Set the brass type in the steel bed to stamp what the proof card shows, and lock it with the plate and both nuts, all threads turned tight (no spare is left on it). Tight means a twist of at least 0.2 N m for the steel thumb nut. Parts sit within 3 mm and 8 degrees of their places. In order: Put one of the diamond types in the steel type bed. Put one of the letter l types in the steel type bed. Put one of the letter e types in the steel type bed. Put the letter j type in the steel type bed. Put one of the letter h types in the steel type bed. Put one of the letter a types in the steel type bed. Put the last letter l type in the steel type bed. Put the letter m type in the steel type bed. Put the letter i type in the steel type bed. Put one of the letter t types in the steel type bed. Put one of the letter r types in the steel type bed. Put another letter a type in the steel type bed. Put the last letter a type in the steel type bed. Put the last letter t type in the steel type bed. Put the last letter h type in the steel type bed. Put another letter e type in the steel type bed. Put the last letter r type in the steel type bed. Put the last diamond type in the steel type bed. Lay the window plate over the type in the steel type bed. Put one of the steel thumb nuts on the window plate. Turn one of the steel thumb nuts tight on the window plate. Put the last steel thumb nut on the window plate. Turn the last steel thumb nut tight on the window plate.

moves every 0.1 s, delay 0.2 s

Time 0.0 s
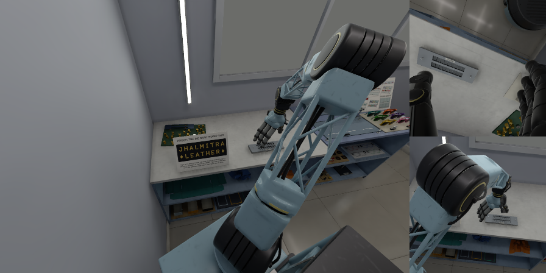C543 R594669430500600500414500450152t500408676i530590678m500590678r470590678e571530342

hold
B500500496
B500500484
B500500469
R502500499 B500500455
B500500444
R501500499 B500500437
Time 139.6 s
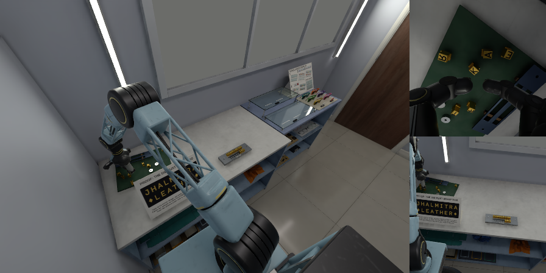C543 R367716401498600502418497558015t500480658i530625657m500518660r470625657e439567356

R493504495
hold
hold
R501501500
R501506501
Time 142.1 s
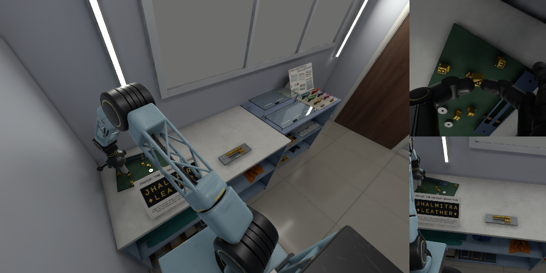C543 R369713400497600502425496566008t500483658i530599674m500514660r470599675e439565353

R568498519499533500500t500505497m500492496r500497501
R568500519499533499500i500497501
R568500518499533499500
R569499519499534499500
R569500519500534499500
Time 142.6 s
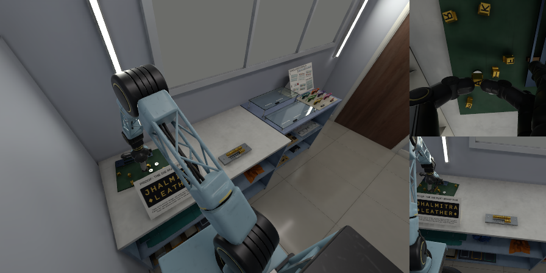C543 R404711410499600503475497597008t500483658i530594676m500515660r470594676e450553354

R568500519500534499500
R569500518499534499500
R569499519499535500500
R569499519500535500500
R569500518500535499500
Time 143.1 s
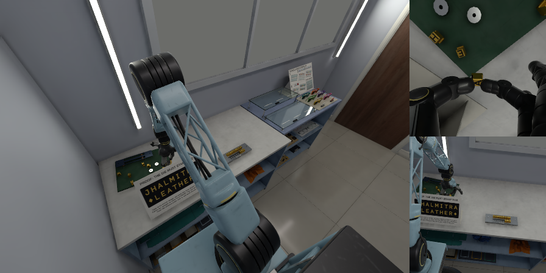C543 R442711419501600502539498592008t500483658i530594676m500514660r470594676e462547358

R569501517500535499500
R569500517500535500500
R569500517500536500500
R569500517500536500500
R569500517500536500500
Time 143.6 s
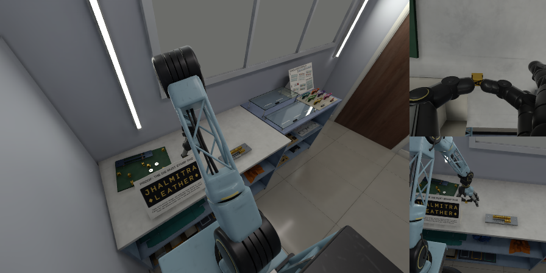C543 R482711429501600501591499542008t500483658i530594676m500515660r470594676e477545367

R570499516500537500500
R570500516500537499500
R569500516500537499500
R569500516500538500500
R569500515501539500500
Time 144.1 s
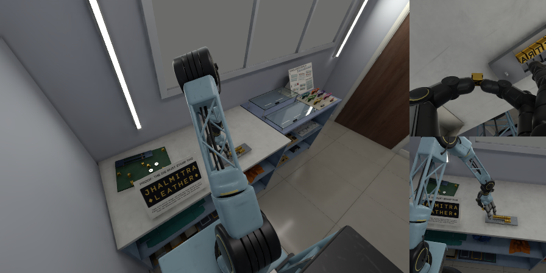C543 R516711436501600500598499481008t500483658i530594676m500515660r470594676e487548374

R568501515501538500500
R559504513501533499500
R549507510500527499500
R531508506500517500500
R516506503501509500500
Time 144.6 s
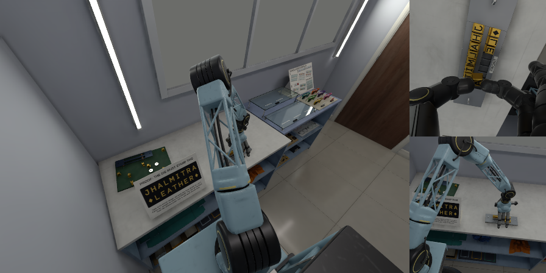C543 R552713444500600500561500421008t500483658i530594676m500515660r470594676e500560386

R506504500
hold
hold
hold
hold
hold
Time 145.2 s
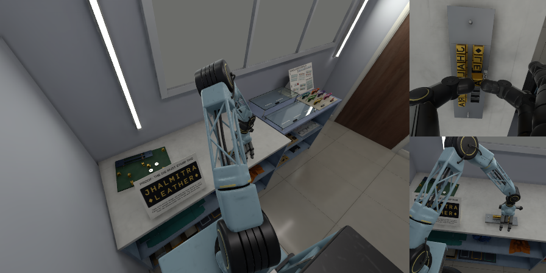C543 R557715445500600500554500416008t500483658i530594676m500515660r470594676e502562388

R499499500500501500500
hold
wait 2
R500501500499500500500
R500503500
R500505501499501500500
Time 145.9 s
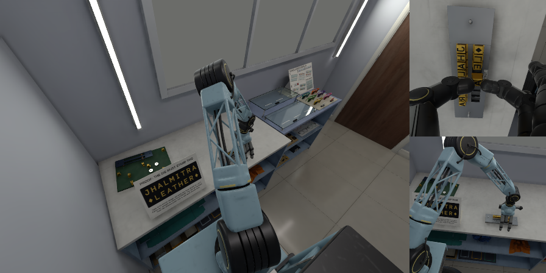C543 R557715445500600500554500416008t500483658i530594676m500515660r470594676e502562388

R500506501498501500500
R500506501
R500506500
R500505499
R500505500
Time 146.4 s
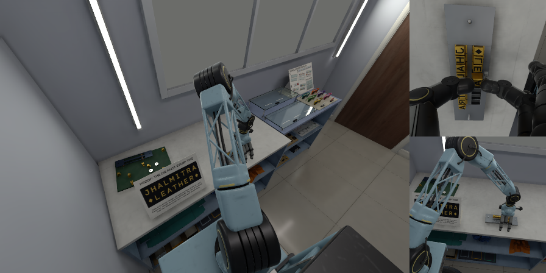C543 R557717445500600498553498415008t500483658i530594676m500515660r470594676e501565389

R500506500
R500506500
R500505500
Rm500491495
hold
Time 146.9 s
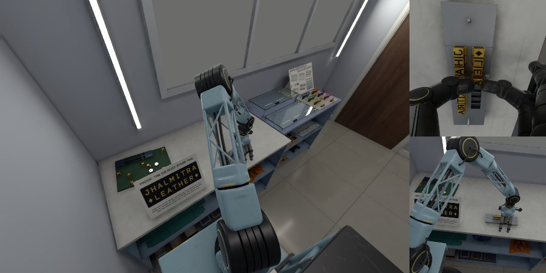C543 R557721445500600498553498415008t500483658i530594676m500514660r470594676e502567391

hold
R500501500t500504498m500492495
Rt500502499m500497498
Rt500499500m500501500
hold
Rt500498500m500501500
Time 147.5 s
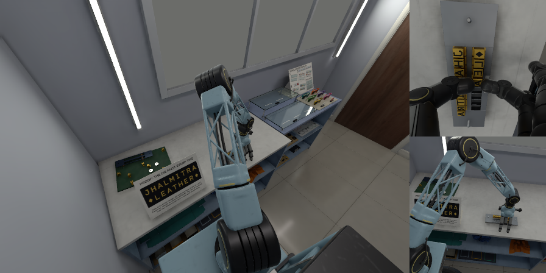C543 R557721445500600498553498415008t500483658i530594676m500515660r470594676e502567391

Rm500502500
Rt500496501m500503500
Rt500496501
R500500500t500496501
R500495500t500496501
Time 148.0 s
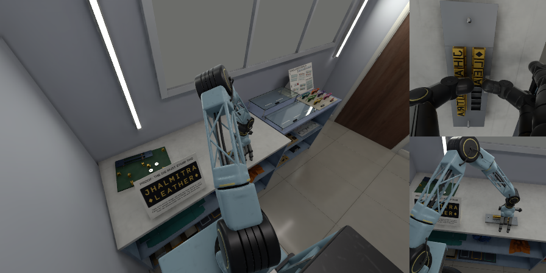C543 R557721445500600498553498415013t500481658i530594676m500518660r470594676e502567391

R499489500t500496501
R491486500500498499500t500499500i500510495r500510495
R480487499500494499500t500501500i500517491r500517491
R461490498500489500500i500517491r500517491
R445493497500484500500i500516489r500516489
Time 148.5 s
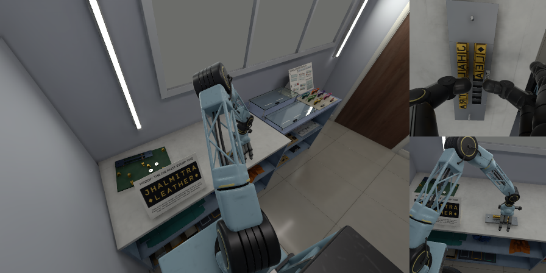C543 R554717445501600498555498416017t500478658i530599674m500518660r470599674e500565389

R436496496500482500500t500501500i500514490r500514490
R433499494500481500500i500511491r500511491
R433500493500482501500i500507494
R433499492500483501500r500502498
R433500491500483500500i500505496r500505496
